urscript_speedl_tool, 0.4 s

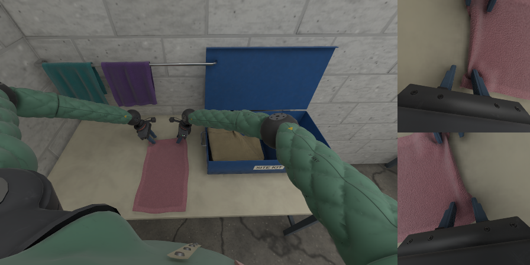R -127 839 666, -38 93 -2, -3 1 100, 36. L -283 838 663, 38 93 1, 3 0 -100, 36. Base. Head 20 49. Camera 859, 0 76 65, 100 0 0

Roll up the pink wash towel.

speedl(in_tool([0.022, 0.007, -0.053, -0.01, 0.01, 0.00]), a=5) # right
rq_move(166) # right
speedl(in_tool([0.021, -0.006, -0.053, 0.01, 0.01, 0.01]), a=5) # left
rq_move(162) # left
set_base([0.000, 0.000, 0.000])
set_head([0.00, 0.00])
